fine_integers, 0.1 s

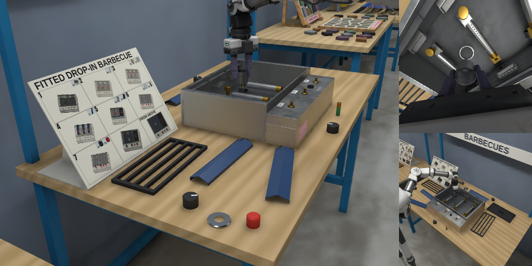R 825 17 163, -6 4 -100, -50 -87 0, 43. Base. Camera 299 1219 543, 46 -79 -42, -87 -49 -2
82461,1739,16251,-30110,8090,1080,4262,0,0,0

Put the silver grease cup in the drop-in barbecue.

82254,1518,13150,-30348,7452,1189,3264,13,9,0
